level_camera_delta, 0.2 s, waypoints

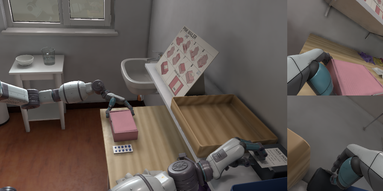R 405 557 588, 92 34 19, 33 -94 8, 10, tips 22 42 153, 30 71 155, 6 74 154. L -71 931 1286, 21 53 -82, -97 0 -25, 119, tips 21 23 146, 30 -137 149, 6 -129 155. Base. Camera 1746, 4 51 86, 100 -8 0

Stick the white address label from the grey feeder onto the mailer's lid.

R500500500501501501490t500506500i500492500m500494500 L500500500501500500500t500496501i500505502m500509501 B499500500
